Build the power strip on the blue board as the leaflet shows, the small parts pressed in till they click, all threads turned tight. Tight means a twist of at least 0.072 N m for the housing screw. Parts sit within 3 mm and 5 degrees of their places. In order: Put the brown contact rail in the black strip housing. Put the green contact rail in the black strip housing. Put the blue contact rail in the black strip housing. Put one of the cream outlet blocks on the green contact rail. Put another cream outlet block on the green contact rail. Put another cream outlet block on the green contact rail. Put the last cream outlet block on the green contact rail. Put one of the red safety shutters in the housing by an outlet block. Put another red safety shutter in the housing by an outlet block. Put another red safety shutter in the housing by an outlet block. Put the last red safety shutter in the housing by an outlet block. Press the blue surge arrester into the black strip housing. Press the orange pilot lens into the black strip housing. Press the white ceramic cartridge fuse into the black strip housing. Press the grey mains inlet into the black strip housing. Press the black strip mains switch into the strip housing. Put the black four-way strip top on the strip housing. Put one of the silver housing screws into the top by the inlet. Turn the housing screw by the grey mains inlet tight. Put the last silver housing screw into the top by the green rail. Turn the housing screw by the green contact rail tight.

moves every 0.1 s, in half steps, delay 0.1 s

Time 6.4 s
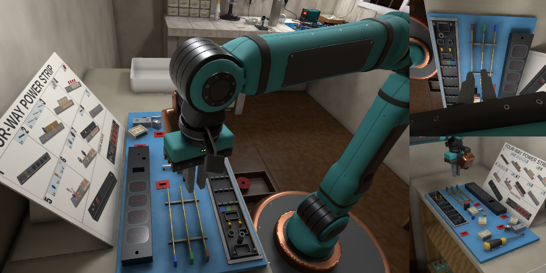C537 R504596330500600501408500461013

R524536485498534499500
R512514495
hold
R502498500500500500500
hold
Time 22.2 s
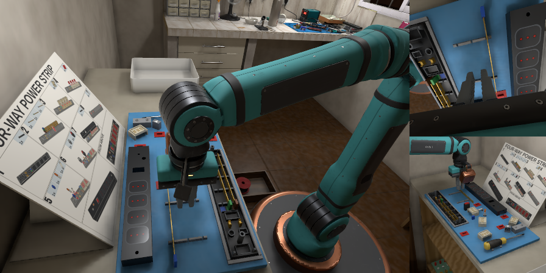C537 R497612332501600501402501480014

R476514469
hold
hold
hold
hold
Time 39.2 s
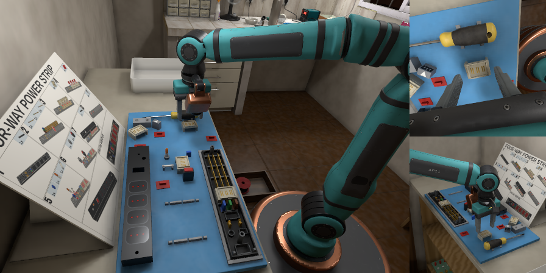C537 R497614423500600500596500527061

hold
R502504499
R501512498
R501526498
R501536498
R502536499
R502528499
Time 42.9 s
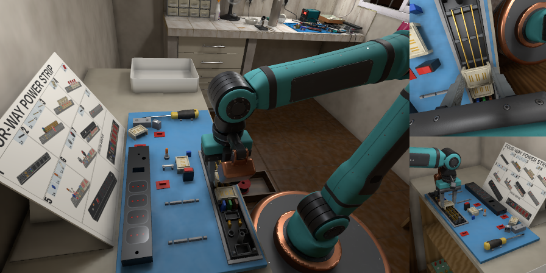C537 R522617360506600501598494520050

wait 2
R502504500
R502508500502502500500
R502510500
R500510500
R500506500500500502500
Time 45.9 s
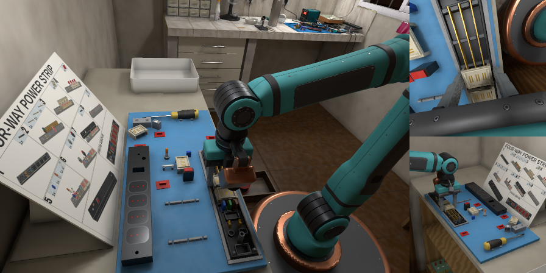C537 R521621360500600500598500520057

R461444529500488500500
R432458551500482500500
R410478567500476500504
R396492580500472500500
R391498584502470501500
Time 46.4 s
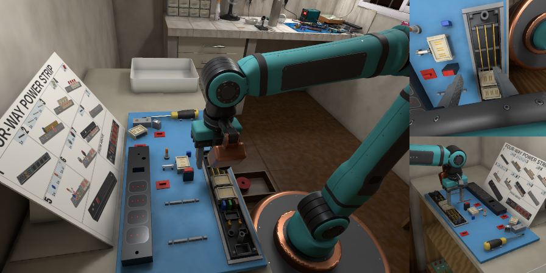C537 R512612367500600500596500529061

R389498586501468503500
R389500587501468503500
R388500585502468501500
R388500586502468501500
R388498585502468501500
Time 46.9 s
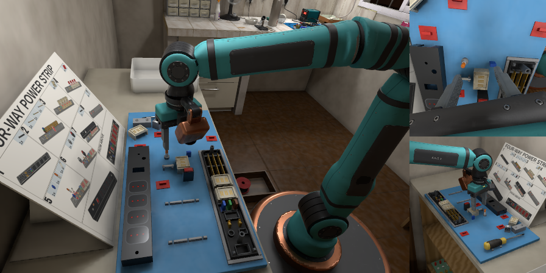C537 R488612385500600499586500550061

R388498585502470501500
R392498582502470501500
R397502576502472501500
R417508563502476501500
R442514544501484501500
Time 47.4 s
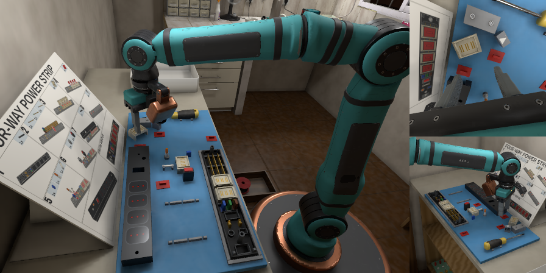C537 R464612403500600500573500568061

R469512525
R487506510501496501500
hold
R501498499
hold
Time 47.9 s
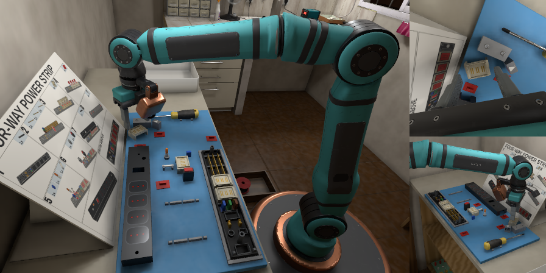C537 R456614409500600500567500574061

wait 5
R503504497
R502512496
R502526496
R501538499
R503536500
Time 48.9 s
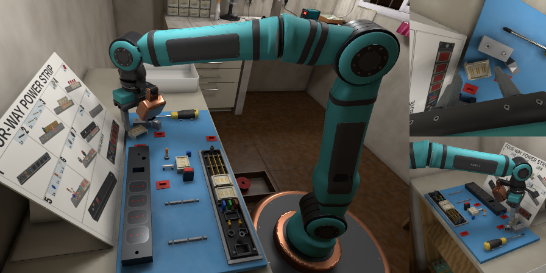C537 R456616409500600500567500574061

R503526500
R501514499
hold
R501500499
hold
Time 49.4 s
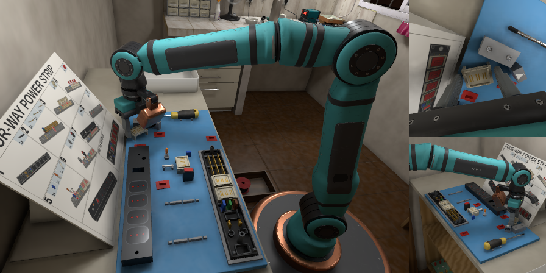C537 R456622409500600500567500574061

hold
R501496499500500500476
hold
hold
hold
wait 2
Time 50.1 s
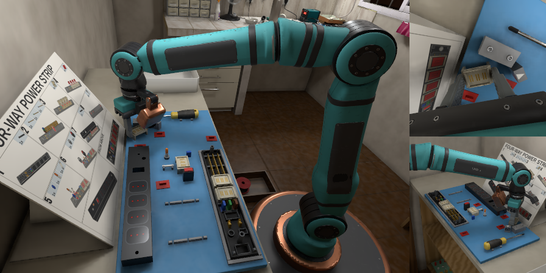C537 R456622409500600500567500574050

R506480497500502500500
R513460494500504500500
R536438480500510500500
R564430463501516499500
R590444444501524499500
R609466433501530499500
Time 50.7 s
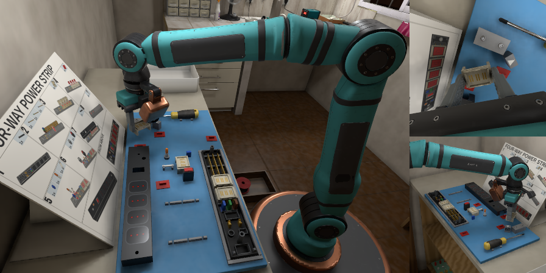C537 R461614406500600500571500570050

R620488429503534497500
R624496426501534496500
R625498426501534496500
R624496427501534496500
R624498425500536496500
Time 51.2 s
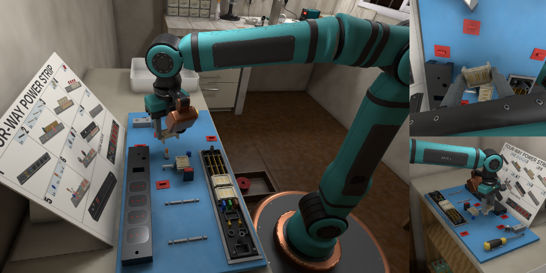C537 R485610391502600502586497552050

R624500426499536497500
R621510426499534497500
R614520431499532497500
R593530445499526496500
R568536461499518496500
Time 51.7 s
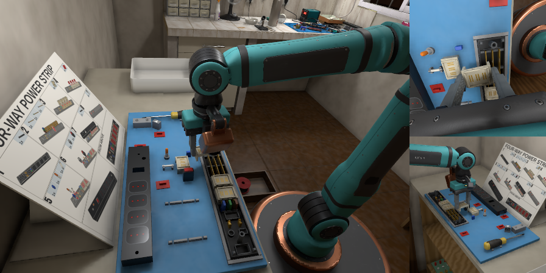C537 R511612376504600502596496528050

R538526479499510498500
hold
hold
hold
hold
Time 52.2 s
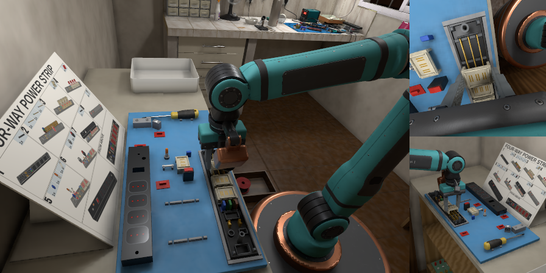C537 R520616371506600501598494520050

R500504500502500500500
R500510500
R502512500
R502510500
R500506500
R498504500500500502500
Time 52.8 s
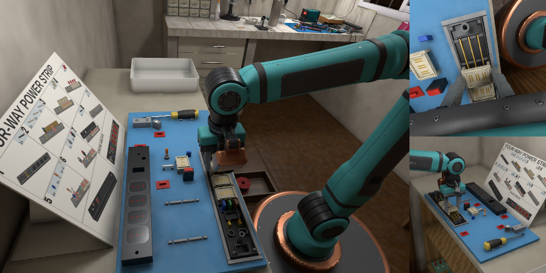C537 R519618370506600502598494520050

R500504500499500506500
R502506500498500510500
R502508500498500510500
R504508501
R502508500499500504500
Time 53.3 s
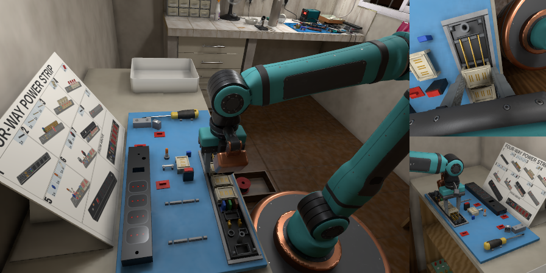C537 R519620371502600501598498520050

hold
R502502500
hold
hold
R502500500500500500510
R502500500500500500507
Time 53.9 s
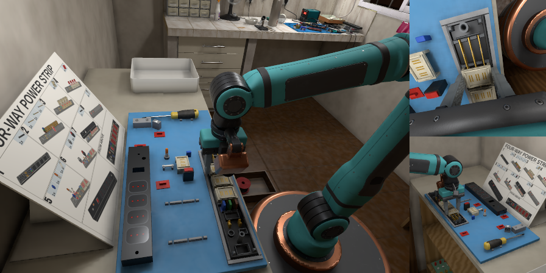C537 R519621371500600501598500520050

hold
hold
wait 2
R502478500
R500458500500504500500
R491444502500520500500
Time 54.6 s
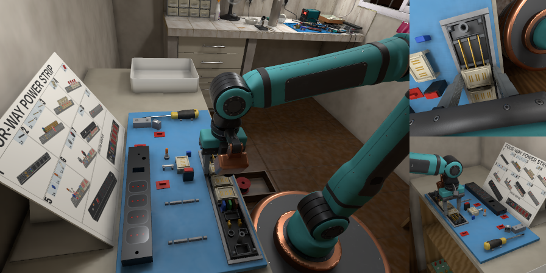C537 R519621371500600501598500520057

R479446504500540500500
R464462508500568500500
R453480511500588502504
R446494512500600500500
R443498512500604502500
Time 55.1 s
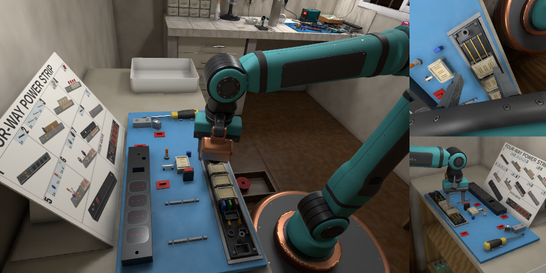C537 R514612372500600500599500486057

R443498511500606500500
R444498512501606502500
R445498512501604502500
R448498512501598501500
R457506510500580503500
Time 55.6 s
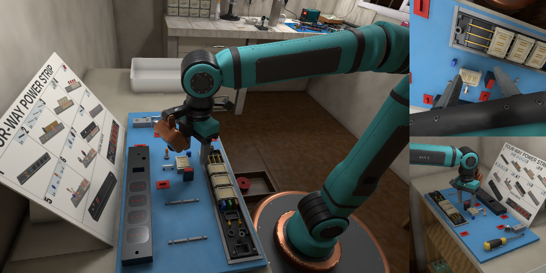C537 R501612374501600500560500420061

R468514508499558502500
R483514504499534502500
hold
hold
hold
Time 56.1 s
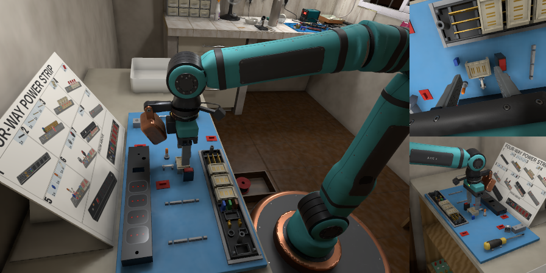C537 R495614376500600500522500403061

hold
R502504498500500500497
R500512498
R500526498
R500536500
R502536500
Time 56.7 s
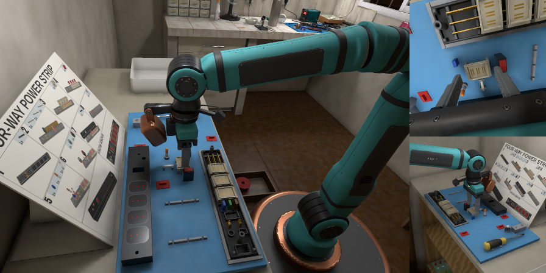C537 R495616375500600500522500402061

R502540500
R502542502
R502540502
hold
hold
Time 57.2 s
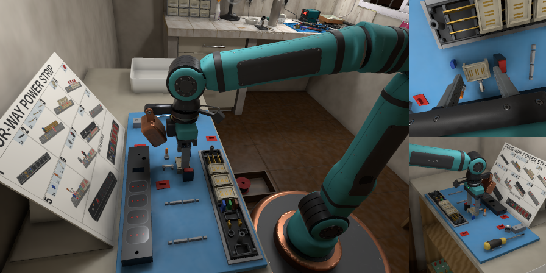C537 R495617375500600495522495403058

hold
hold
hold
hold
R502538502514500501500
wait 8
R502518502
R502498500
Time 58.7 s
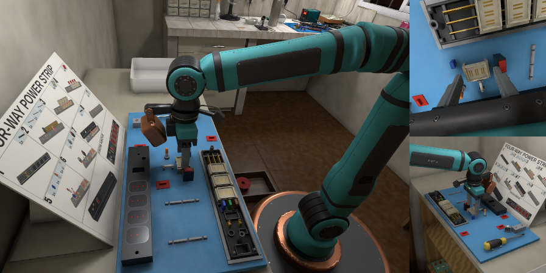C537 R495617375500600494522494403058

R502488498
R502482500
R502480502
R503482507
hold
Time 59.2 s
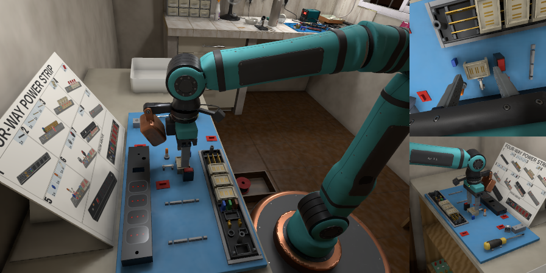C537 R494614375500600500522500402058

hold
R502496500
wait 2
R502498500
R502500502
R502508502
R502514500
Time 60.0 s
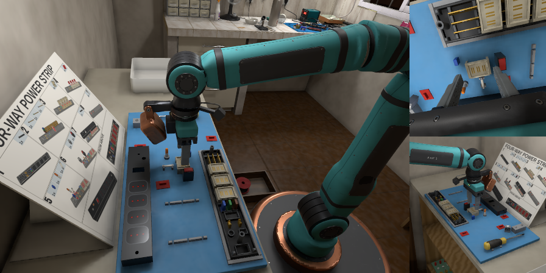C537 R494614376500600500522500402058

R502522500
R500524500
R500524500
R502522500
R502516500
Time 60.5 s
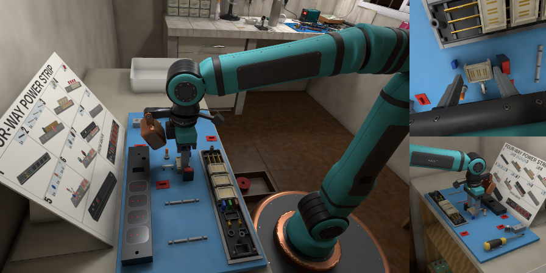C537 R494619376500600500522500402058

R502512500
hold
hold
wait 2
R502498500500500500479
hold
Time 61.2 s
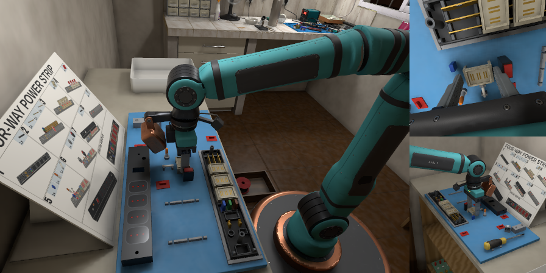C537 R494621376500600500522500402058

hold
hold
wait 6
R504480501500506500500
R510460502500514500500
R519438506502538500500
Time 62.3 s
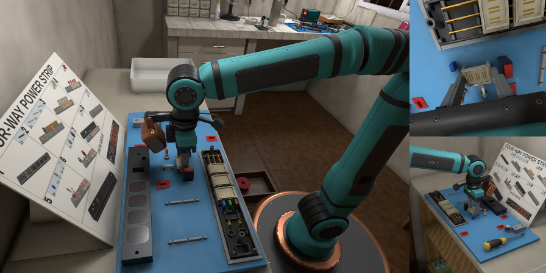C537 R494621376500600500521500402050

R533432508502560500500
R543448510504582501500
R550470512504594500500
R551490513504602498500
R553496514503604497500
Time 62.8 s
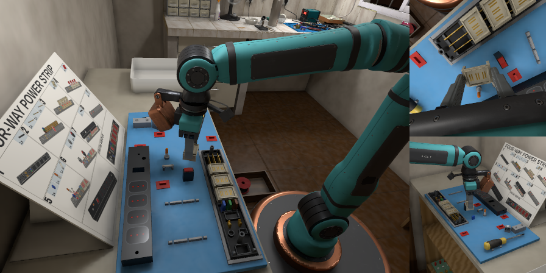C537 R501610378500600502477502403050

R555498512503604497500
R554500512503602498500
R553506510503600497500
R549516511503594497500
R540528509502572497500
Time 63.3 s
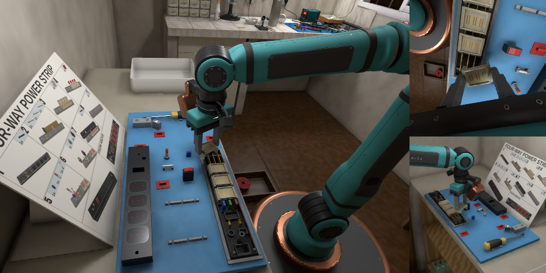C537 R512610380503600502416504446050

R526534505502550496500
R514526502501526498500
hold
R504502501
hold
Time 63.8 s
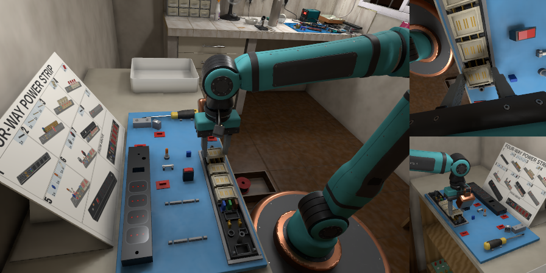C537 R517616381506600501402506480050

hold
hold
R502504498
R502510498
R502512498
R500510500
